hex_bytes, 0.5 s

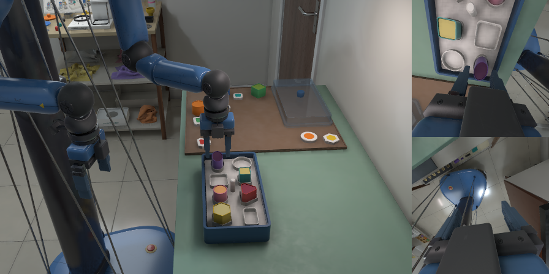R -289 627 750, 0 100 0, -23 0 -97, 94. L 14 697 950, 1 100 0, -100 1 -3, 48. Base. Camera 793, -2 56 83, 100 3 0

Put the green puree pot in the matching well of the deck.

80080080080080080000034162075E802803676635800800800
